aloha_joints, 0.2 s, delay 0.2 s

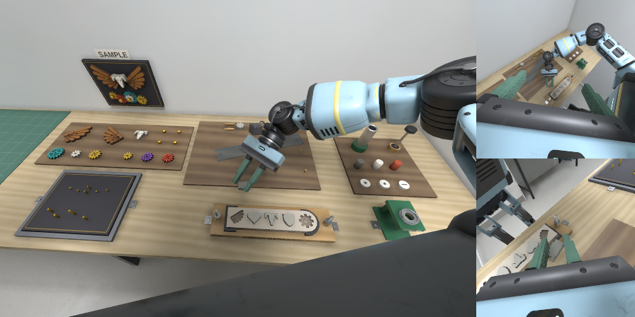R joints 118 31 -124 85 -17 63 -112, 440 -79 92, -50 67 -55, 80 61 1, 29. L joints 122 32 -40 110 -76 89 18, 401 59 528, 27 -72 -64, -94 -35 0, 110. Torso joints 430. Base. Head -11 51. Camera 176 -15 534, 62 -12 -78, -20 -98 0
[2.132, 0.559, -0.692, 1.924, -1.328, 1.549, 0.320, 1.00, 2.051, 0.543, -2.167, 1.477, -0.301, 1.097, -1.958, 0.26, 0.430, 0.000, 0.000, 0.000, -0.200, 0.890]

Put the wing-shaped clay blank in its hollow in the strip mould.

[2.134, 0.558, -0.692, 1.923, -1.328, 1.550, 0.321, 1.00, 2.027, 0.358, -2.171, 1.446, -0.385, 1.284, -2.083, 0.23, 0.430, 0.000, 0.000, 0.000, -0.201, 0.889]
